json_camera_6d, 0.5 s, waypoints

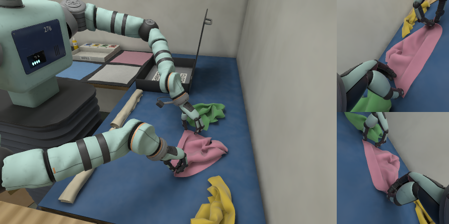R 20 179 621, 3 81 59, 97 -17 18, 0, tips 13 36 102, 17 48 104, 3 46 104. L 90 70 778, 4 83 56, -83 -28 49, 32, tips 13 -17 105, 18 -61 105, 3 -62 105. Base. Camera 527, 0 -81 -58
{"right": {"position": [0.020, 0.179, 0.621], "rotation": [-0.247, -0.563, 0.788, 0.968, -0.170, 0.183], "gripper": 0.000, "thumb": [0.013, 0.036, 0.102], "index": [0.017, 0.048, 0.104], "middle": [0.003, 0.046, 0.104]}, "left": {"position": [0.090, 0.070, 0.778], "rotation": [-0.561, 0.484, -0.672, -0.827, -0.284, 0.486], "gripper": 0.032, "thumb": [0.013, -0.017, 0.105], "index": [0.018, -0.061, 0.105], "middle": [0.003, -0.062, 0.105]}, "base": [0.000, 0.000, 0.000]}

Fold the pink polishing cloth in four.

{"right": {"position": [0.022, 0.178, 0.624], "rotation": [-0.260, -0.560, 0.786, 0.965, -0.183, 0.189], "gripper": 0.000, "thumb": [0.014, 0.043, 0.100], "index": [0.017, 0.042, 0.102], "middle": [0.003, 0.045, 0.104]}, "left": {"position": [0.085, 0.075, 0.775], "rotation": [-0.774, 0.366, -0.516, -0.632, -0.417, 0.653], "gripper": 0.032, "thumb": [0.012, -0.017, 0.105], "index": [0.018, -0.061, 0.105], "middle": [0.003, -0.062, 0.105]}, "base": [0.000, 0.000, 0.000]}
